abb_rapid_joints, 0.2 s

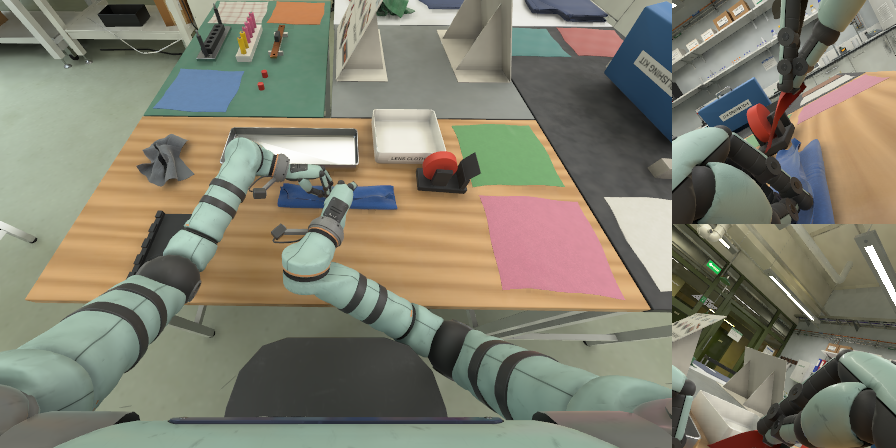R joints 28 -1 -54 103 -34 -114 120, 470 -17 926, 76 -18 -63, 50 -47 73, 0, tips 12 40 104, 19 41 105, 2 39 106. L joints 44 15 -15 68 115 -93 -27, 512 22 851, -23 -50 -84, -23 86 -45, 0, tips 12 -42 99, 21 -40 105, 3 -37 104. Torso joints 239. Base. Head 0 52. Camera 134 1 1348, 51 0 -86, 0 -100 0
T_ROB_R: MoveAbsJ [27.5,-0.8,-53.6,103.1,-33.6,-114.1,119.7], vmax, fine, tool0;
T_ROB_R: g_MoveTo 0.0;
T_ROB_R: Set_thumb [11.6,39.9,104.5];
T_ROB_R: Set_index [19.2,40.6,105.1];
T_ROB_R: Set_middle [1.9,39.0,105.8];
T_ROB_L: MoveAbsJ [43.9,15.5,-14.6,67.9,115.5,-92.7,-27.4], vmax, fine, tool0;
T_ROB_L: g_MoveTo 0.0;
T_ROB_L: Set_thumb [12.5,-41.8,98.6];
T_ROB_L: Set_index [20.7,-39.8,104.7];
T_ROB_L: Set_middle [3.5,-37.2,103.6];
Set_torso [239.0];
Set_base [0.0,0.0,0.0];
Set_head [0.0,51.6];

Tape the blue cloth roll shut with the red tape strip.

T_ROB_R: MoveAbsJ [27.6,-0.6,-53.5,103.1,-33.6,-113.9,119.7], vmax, fine, tool0;
T_ROB_R: Set_thumb [14.6,59.7,95.5];
T_ROB_R: Set_index [15.9,27.5,98.4];
T_ROB_R: Set_middle [4.0,31.8,101.8];
T_ROB_L: MoveAbsJ [43.6,15.5,-14.7,68.3,115.4,-92.7,-27.3], vmax, fine, tool0;
T_ROB_L: Set_thumb [13.5,-57.8,91.7];
T_ROB_L: Set_index [17.8,-27.1,99.1];
T_ROB_L: Set_middle [4.5,-30.7,100.6];
Set_base [0.0,-0.1,0.0];
